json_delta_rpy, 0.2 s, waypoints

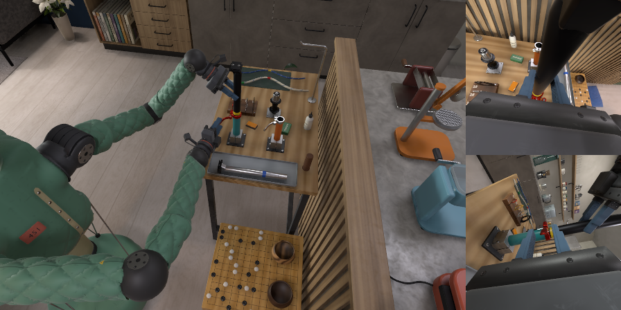R 475 641 167, 1 100 0, 0 0 100, 34. L 521 722 281, 81 6 -58, 8 -100 0, 31. Camera 856 -146 1051, -23 58 -78, 93 38 0

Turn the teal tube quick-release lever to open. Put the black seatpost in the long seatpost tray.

{"right": {"position": {"x": 1.7, "y": -28.8, "z": 1.0}, "rotation": {"roll": -0.6, "pitch": 1.4, "yaw": -0.5}, "grip": 0.46}, "left": {"position": {"x": 0.9, "y": 0.0, "z": 27.6}, "rotation": {"roll": 0.2, "pitch": -0.3, "yaw": 0.2}, "grip": 0.00}}
